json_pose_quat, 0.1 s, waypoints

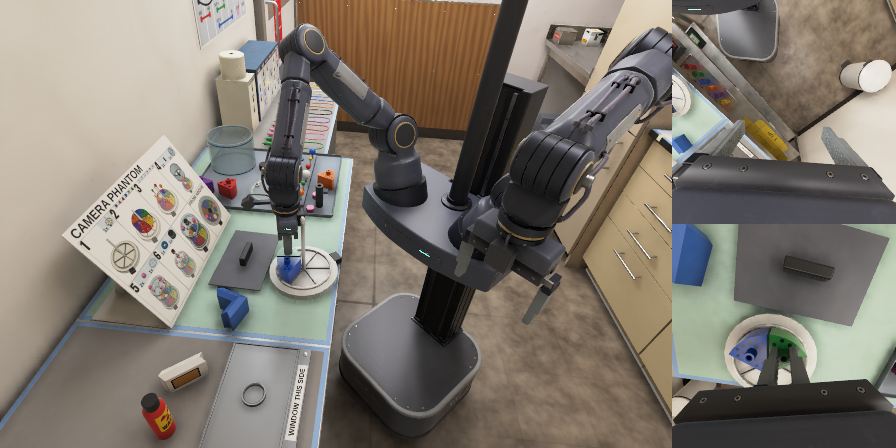R 457 -166 75, 0 0 -100, -50 -87 0, 15. L 397 323 307, 0 0 -100, 0 100 0, 110. Base. Camera 854 459 758, -52 -58 -63, -76 64 4
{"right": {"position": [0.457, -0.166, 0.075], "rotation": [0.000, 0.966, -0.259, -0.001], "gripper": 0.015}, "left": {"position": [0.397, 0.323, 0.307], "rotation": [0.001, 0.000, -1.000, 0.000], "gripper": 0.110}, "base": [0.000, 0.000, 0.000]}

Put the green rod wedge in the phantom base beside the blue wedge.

{"right": {"rotation": [0.000, 0.965, -0.264, -0.001], "gripper": 0.026}, "left": {"rotation": [0.000, 0.000, -1.000, 0.000]}}
